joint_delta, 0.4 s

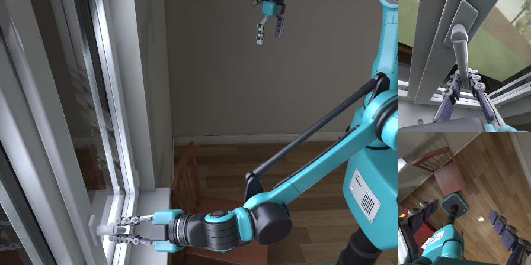R joints 47 11 91 0 90 1, 375 -533 1439, 0 0 -100, -74 -67 0, 116. L joints 15 55 126 59 37 -18, 899 284 1279, 91 -28 -32, 1 -73 69, 17. Torso joints 405. Camera 733 756 1889, -4 -81 -58, -100 5 0

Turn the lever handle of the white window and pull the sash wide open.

R501497501501499498500 L501503505660527570483
